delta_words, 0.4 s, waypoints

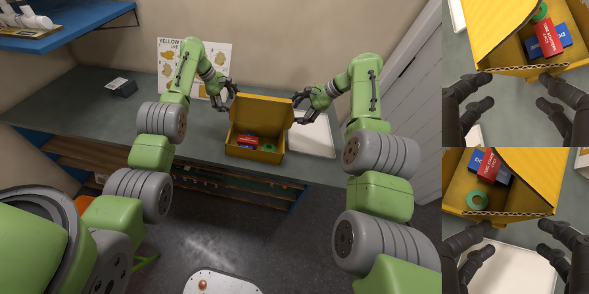R 299 479 579, -45 85 28, -9 -36 93, 55, tips 18 -36 147, 18 36 147, -18 36 147, -18 -36 147. L 38 479 641, 53 85 5, -50 36 -79, 56, tips 18 36 147, 18 -36 147, -18 -36 146, -18 36 147. Base. Head 14 50. Camera 1452, 0 77 64, 100 0 0

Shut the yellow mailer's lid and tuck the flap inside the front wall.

R left 24 up 1 ccw 6 tipright 1 open 1t500500500i500500500m500500500r500499500 L right 21 near 11 cw 5 tipleft 1 open 1t500501500i500499500m500500500r500500500 B500500500 E499500
